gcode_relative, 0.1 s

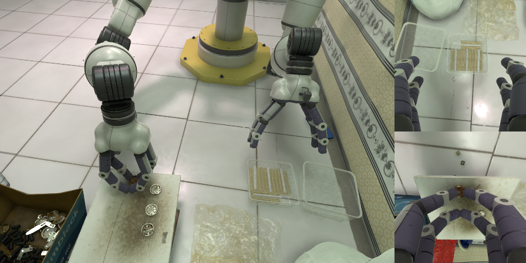R 1014 -314 138, 24 1 -97, -4 100 0, 14, tips 30 -19 234, 29 20 234, -29 10 230, -29 -10 231. L 826 198 170, 52 0 -85, 0 -100 0, 202, tips 29 117 235, 29 -117 234, -29 -117 234, -29 117 234. Camera 1376 -85 806, -67 -4 -74, -8 100 2

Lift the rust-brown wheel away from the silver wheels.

T1 G91 G1 X0.0 Y0.0 Z0.0 A0.0 B0.0 C0.0 S0.0
T1 M100 (thumb) 0.2 -3.0 1.0
T1 M100 (index) 0.0 3.0 1.0
T1 M100 (middle) 0.0 3.2 1.2
T1 M100 (ring) 0.0 -3.2 1.2
T2 G91 G1 X2.4 Y-8.5 Z1.1 A0.0 B0.0 C-0.5 S191.4
T2 M100 (thumb) 0.0 -11.0 0.0
T2 M100 (index) 0.0 11.0 0.0
T2 M100 (middle) 0.0 11.0 0.0
T2 M100 (ring) 0.0 -11.0 0.0
